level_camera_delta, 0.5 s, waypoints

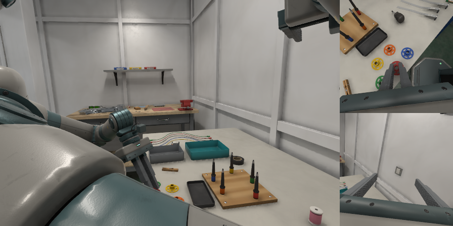R 331 -97 363, 68 7 73, 73 -11 -67, 128. L -67 357 551, 42 87 -27, -54 0 -84, 17. Camera 394, -1 18 98, 100 3 0

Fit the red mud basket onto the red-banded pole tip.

R500500500500500500500 L570410493500482500484
